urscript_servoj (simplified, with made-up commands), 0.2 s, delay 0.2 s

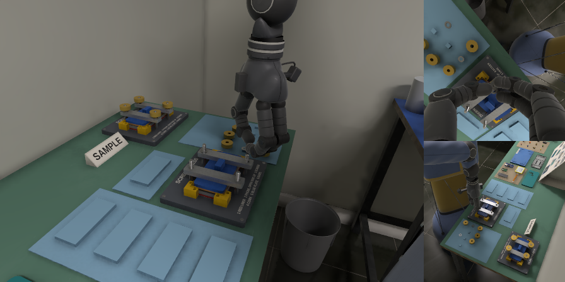R joints 116 16 -108 134 -65 12 32, 479 30 878, -1 0 -100, -100 9 1, 4, tips 0 -16 159, 15 8 159, -15 14 161. Torso joints 563. Camera 114 342 1157, 75 -44 -50, -49 -87 4
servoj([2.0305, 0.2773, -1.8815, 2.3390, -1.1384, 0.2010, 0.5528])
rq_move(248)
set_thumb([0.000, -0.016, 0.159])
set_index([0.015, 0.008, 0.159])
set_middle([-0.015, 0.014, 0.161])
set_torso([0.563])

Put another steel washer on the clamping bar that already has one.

servoj([2.0189, 0.2676, -1.8851, 2.3372, -1.1368, 0.1854, 0.5672])
rq_move(255)
set_thumb([0.000, -0.014, 0.157])
set_middle([-0.015, 0.010, 0.158])
